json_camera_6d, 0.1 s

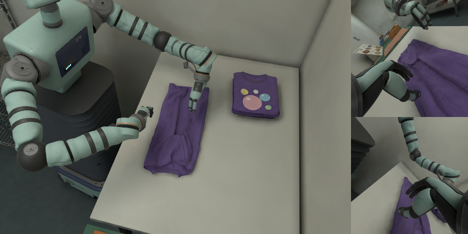R -116 13 1174, 12 37 92, 34 -89 31, 35, tips 12 15 104, 18 63 105, 3 64 105. L 76 -47 1236, -1 62 79, 27 -76 60, 36, tips 12 -15 104, 18 -64 105, 3 -64 105. Base. Camera 1018, 0 -62 -79
{"right": {"position": [-0.116, 0.013, 1.174], "rotation": [-0.933, -0.279, 0.228, 0.341, -0.888, 0.309], "gripper": 0.035, "thumb": [0.012, 0.015, 0.104], "index": [0.018, 0.063, 0.105], "middle": [0.003, 0.064, 0.105]}, "left": {"position": [0.076, -0.047, 1.236], "rotation": [-0.964, -0.214, 0.160, 0.267, -0.757, 0.596], "gripper": 0.036, "thumb": [0.012, -0.015, 0.104], "index": [0.018, -0.064, 0.105], "middle": [0.003, -0.064, 0.105]}, "base": [0.000, 0.000, 0.000]}

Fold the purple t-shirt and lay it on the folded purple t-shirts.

{"right": {"position": [-0.105, -0.008, 1.191], "rotation": [-0.936, -0.274, 0.222, 0.337, -0.879, 0.337], "gripper": 0.036, "thumb": [0.012, 0.016, 0.104], "index": [0.018, 0.063, 0.105], "middle": [0.003, 0.063, 0.105]}, "left": {"position": [0.082, -0.061, 1.246], "rotation": [-0.966, -0.207, 0.154, 0.258, -0.759, 0.597], "gripper": 0.036, "thumb": [0.012, -0.015, 0.104], "index": [0.018, -0.063, 0.105], "middle": [0.003, -0.064, 0.105]}, "base": [0.000, 0.000, 0.000]}
